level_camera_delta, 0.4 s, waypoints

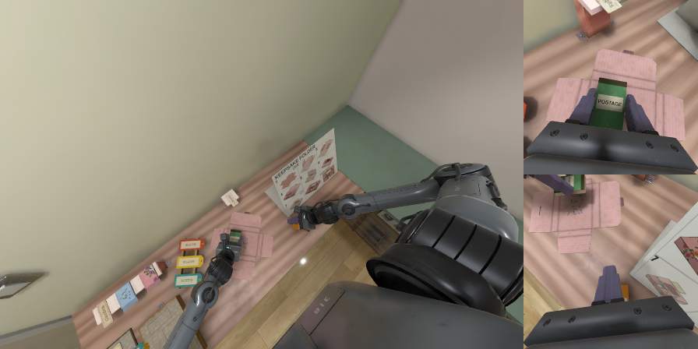R 138 831 161, -55 84 1, 2 0 100, 0. L -129 866 89, 8 80 60, 99 0 -13, 52. Base. Camera 922, 0 90 44, 100 0 0

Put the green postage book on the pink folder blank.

R501500500500500500500 L487531495500500500495
